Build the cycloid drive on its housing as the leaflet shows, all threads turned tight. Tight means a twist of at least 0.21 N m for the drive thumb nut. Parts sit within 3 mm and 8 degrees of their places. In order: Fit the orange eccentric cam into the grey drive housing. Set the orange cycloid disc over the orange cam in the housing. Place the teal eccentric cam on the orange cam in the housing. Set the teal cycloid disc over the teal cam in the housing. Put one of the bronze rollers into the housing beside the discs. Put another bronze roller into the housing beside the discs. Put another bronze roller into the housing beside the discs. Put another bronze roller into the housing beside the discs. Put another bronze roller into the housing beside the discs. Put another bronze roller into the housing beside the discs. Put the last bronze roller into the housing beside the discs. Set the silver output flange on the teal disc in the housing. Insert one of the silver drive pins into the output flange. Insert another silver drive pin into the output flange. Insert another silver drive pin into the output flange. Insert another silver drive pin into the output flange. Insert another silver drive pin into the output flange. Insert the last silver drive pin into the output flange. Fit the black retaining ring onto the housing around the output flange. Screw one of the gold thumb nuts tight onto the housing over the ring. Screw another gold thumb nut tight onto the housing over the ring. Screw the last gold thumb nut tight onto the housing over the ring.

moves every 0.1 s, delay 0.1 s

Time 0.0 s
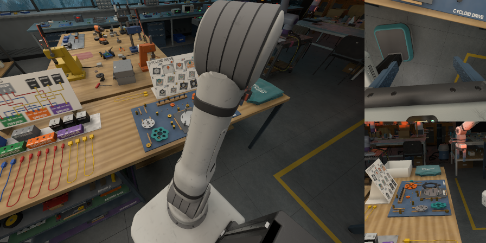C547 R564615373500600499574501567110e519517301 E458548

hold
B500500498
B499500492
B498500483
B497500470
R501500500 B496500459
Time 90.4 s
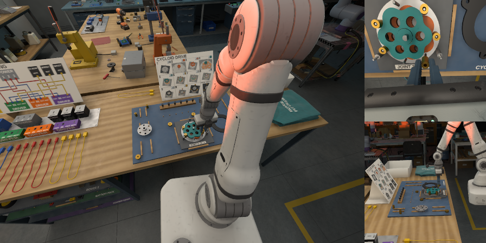C552 R529658355500600500595500531014e532520306 E494552

R500500500
hold
hold
R500501500
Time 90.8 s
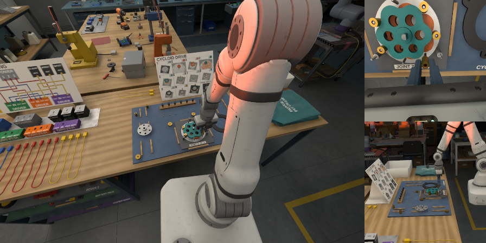C552 R530659355500600500595500531014e532520307 E494552

R500503500
R500504500
R500504500
R500503500
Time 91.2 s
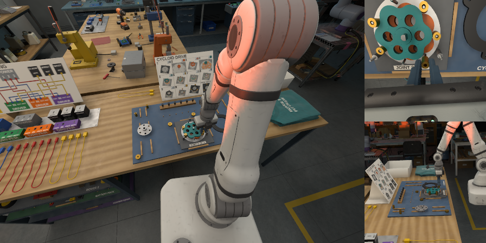C552 R530660355500600500595500531014e532521308 E494552

R500502500
hold
hold
hold
R501504500
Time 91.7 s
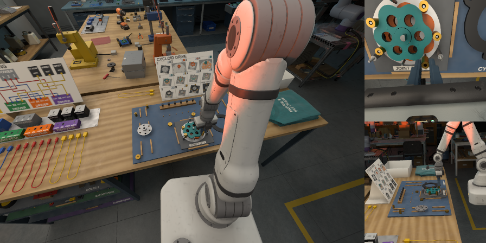C552 R530661355500600500595500531014e532521309 E494552

R501508500
R500511500
R500511499
R500509499
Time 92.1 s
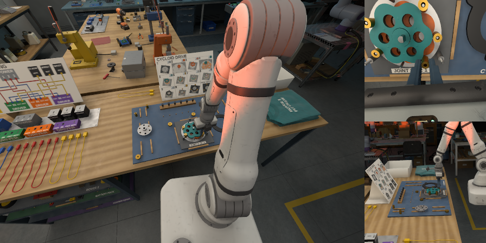C552 R530665355500600500595500531014e532522312 E494552

R501506500
R501503500
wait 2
R501502500500500500510
hold
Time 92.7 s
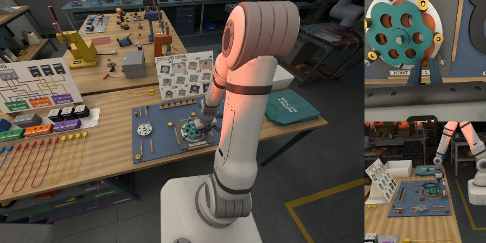C552 R530667355500600500595500531014e532524314 E494552

hold
R500500500
hold
hold
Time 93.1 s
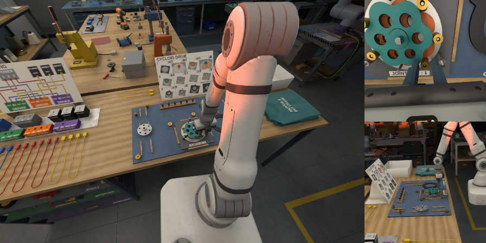C552 R530667355500600500595500531024e532524315 E494552

R500500500
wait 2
R500496500
R500492500
R497487502
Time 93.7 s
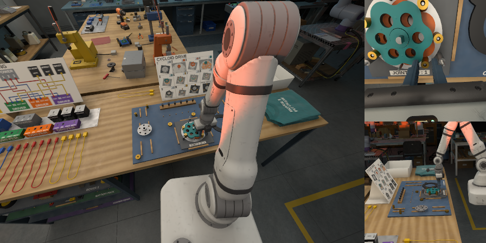C552 R530666355500600500595500531024e532524314 E494552

R493485504
R483488511
R473494518
R462498526
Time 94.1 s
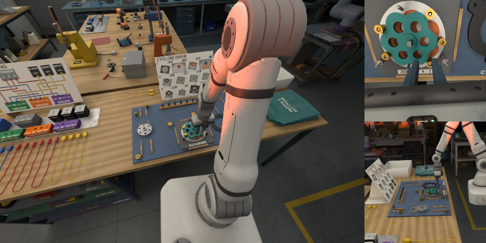C552 R525661358500600500595500531024e530522310 E494552

R456500530500501500500
R453500532
R452500532500501500500
R451500533500501501500
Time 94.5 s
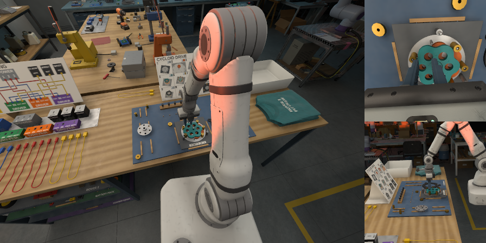C552 R506661371501600500595499530024e522526317 E494552

R452500533500501501500
R452499533
R452499532501501501500
R452500532
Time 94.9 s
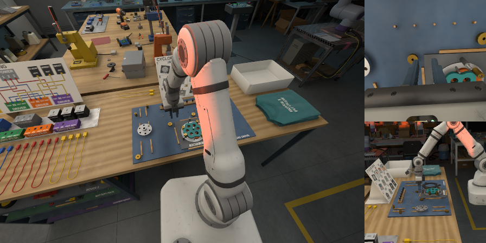C552 R485661385501600499596499529024e511533325 E494552

R453500533500501500500
R453500533500501500500
R452500532
R452500532501501501500
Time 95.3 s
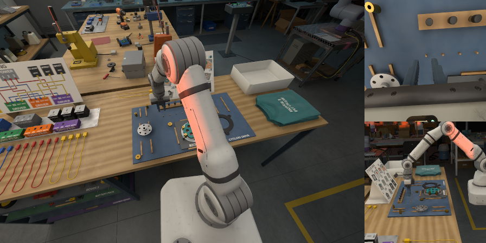C552 R465661399501600499596499527024e501543333 E494552

R453502532
R456505531500501501500
R461508527500501500500
R471509520501501500500
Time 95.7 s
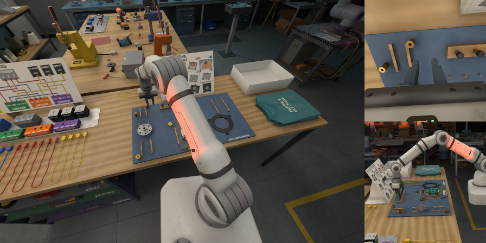C552 R445663412501600499597499526024e490559341 E494552

R482508513
R492504506
hold
hold
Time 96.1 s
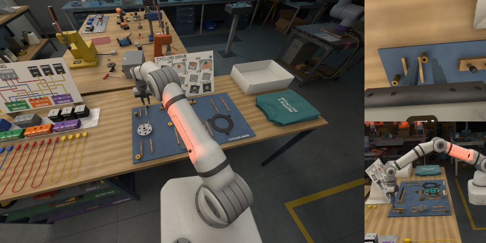C552 R438666417501600500597499525024e485570345 E494552

hold
hold
hold
R499505501
R499511501
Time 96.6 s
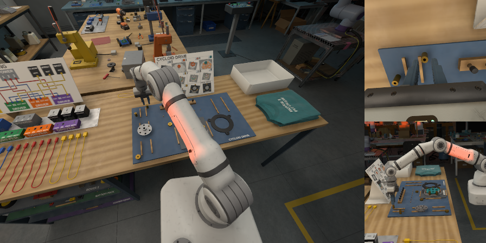C552 R438666417501600500597499525024e485569345 E494552

R499513501
R499510500
R500505500
R500502500
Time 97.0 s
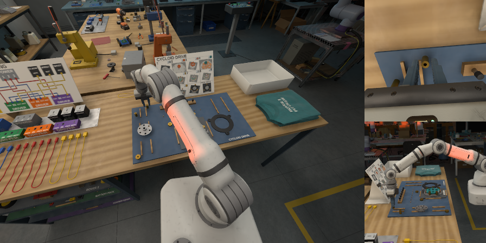C552 R438670417501600500597499525024e484572346 E494552

hold
hold
R500499500500500500476
hold
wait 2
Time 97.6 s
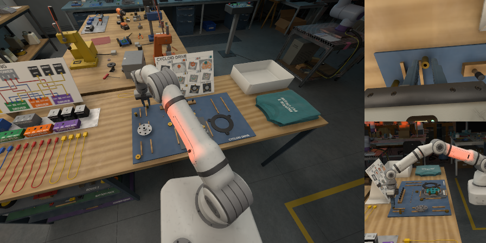C552 R438671417501600500597499525022e484573346 E494552

hold
hold
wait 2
R502495499
R506489496
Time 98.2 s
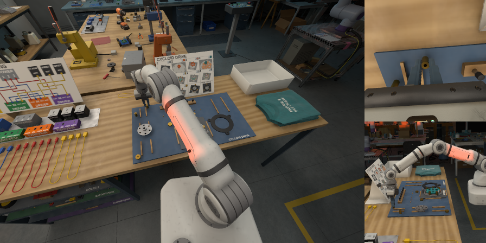C552 R438670417501600500597499525014e484573346 E494552

R518479490
R530473484
R543473478499501500500
R550480473499501500500
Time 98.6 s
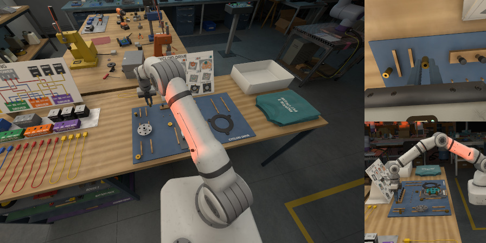C552 R447661412500600501597499525014e489562342 E494552

R554490470
R555496469
R555499470
R555500471
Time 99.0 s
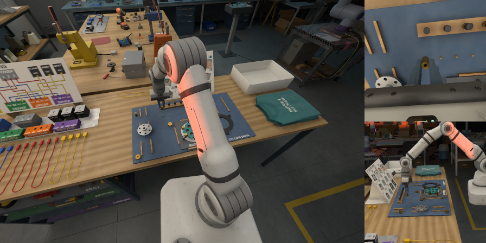C552 R470657400500600500597500525014e501544334 E494552

R555500471
R555500471
R554500471500501499500
R551500473
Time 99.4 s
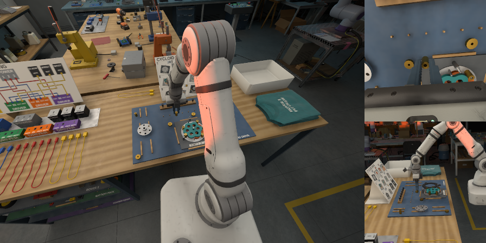C552 R494657387500600500597500524014e514533326 E494552

R541500478
R529502485
R515504492
R505504498
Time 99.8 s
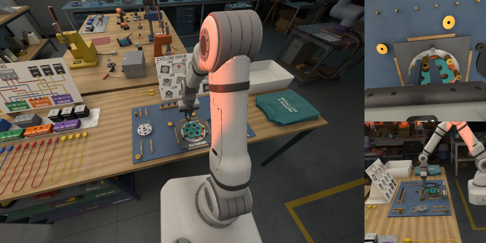C552 R509658379500600500597500524014e522528320 E494552

hold
R500500500
hold
hold
R500502500
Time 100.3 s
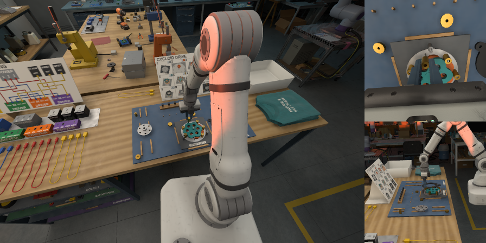C552 R510659379501600500597500524014e523528321 E494552

R500505499
R500505499
R500504500
hold
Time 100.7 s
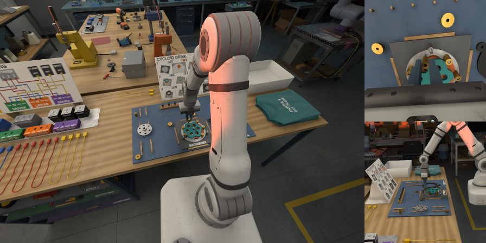C552 R510661378501600500597500524014e522529322 E494552

hold
hold
R500504501
R500508501
R500511500
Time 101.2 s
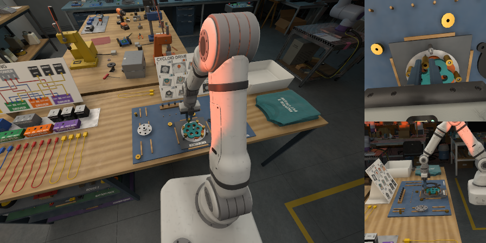C552 R510662379501600500597500524014e522529323 E494552

R500511500
R500509500
R500506500
R500503500
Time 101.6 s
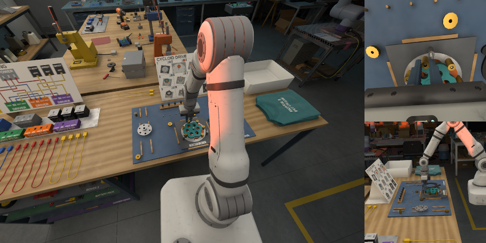C552 R510666379501600500597500524014e522531326 E494552

hold
hold
R500502500500500500510
hold
hold
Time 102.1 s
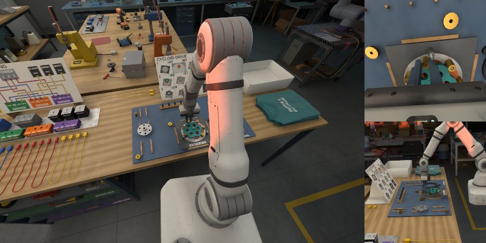C552 R510667379500600500597500524014e521532326 E494552

hold
hold
hold
hold
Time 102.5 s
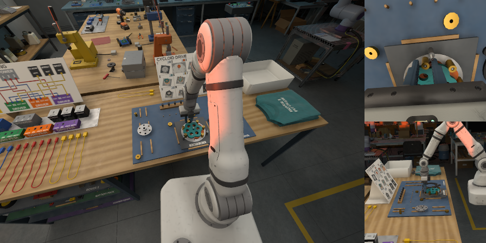C552 R510667379501600500597500524024e521532327 E494552

hold
R500495500
R500491500
R499485500
R498481500
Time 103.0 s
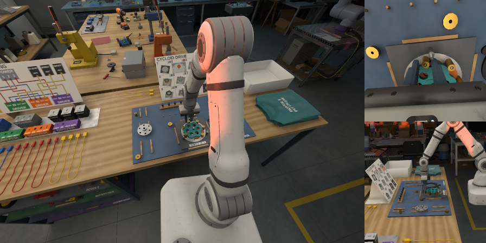C552 R510665379500600500597500524024e522531325 E494552

R490482502
R481488503
R467494507
R455498510
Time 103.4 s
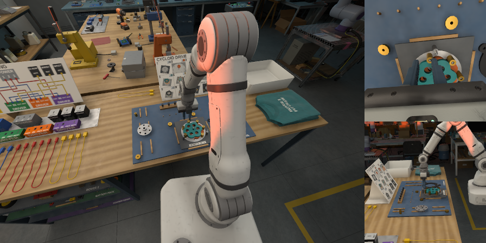C552 R506659380501600500597499524024e520528321 E494552

R447500511
R445500512
R445500512
R445500512500499501500
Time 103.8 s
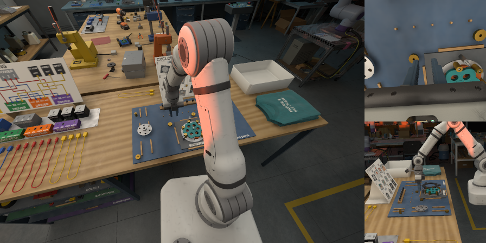C552 R485658384501600500597499524024e510533324 E494552

R444500512
R444500512
R445500512
R445500512
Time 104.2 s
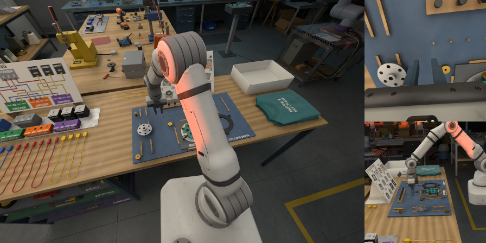C552 R461658389501600500597499524024e498540328 E494552

R445503512
R445507512
R449512512
R456515510
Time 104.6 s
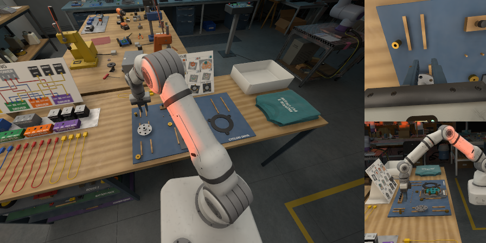C552 R437660395501600500597499524024e485552332 E494552

R469513507
R481509504
R492504502
hold
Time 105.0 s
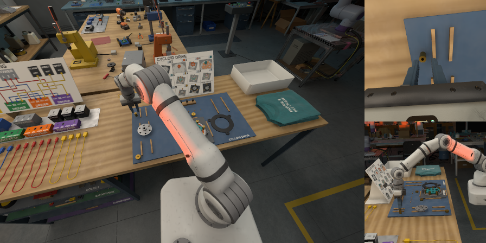C552 R423665398501600500597499524024e477564335 E494552

R500500500
hold
hold
R500505500500499500500
R500511499
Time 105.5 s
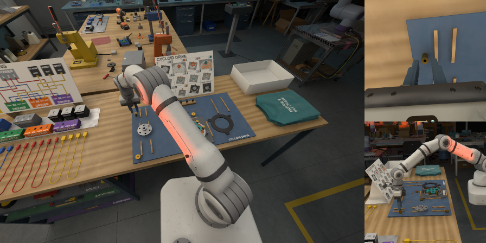C552 R422666398501600500597499524024e477564335 E494552

R499513499
R499510500
R500505500
R501502500
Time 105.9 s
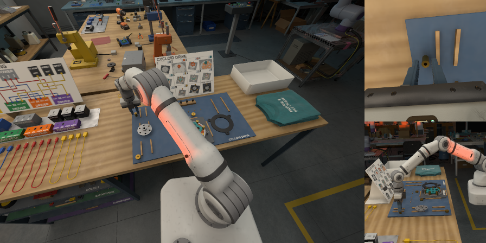C552 R422670398501600500597499525024e476567336 E494552

hold
hold
R500500500500500500476
hold
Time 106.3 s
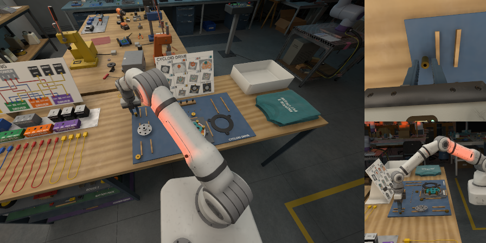C552 R422671398501600500597499525024e476567336 E494552

hold
hold
hold
hold
R500495499
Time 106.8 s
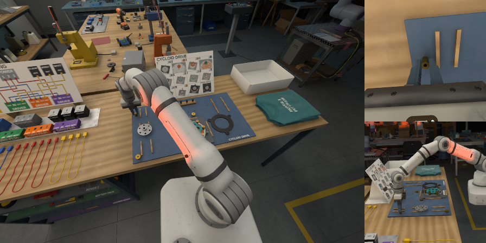C552 R422671398501600500597499525015e476567336 E494552

R502489499
R509479495
R519472490
R533472483
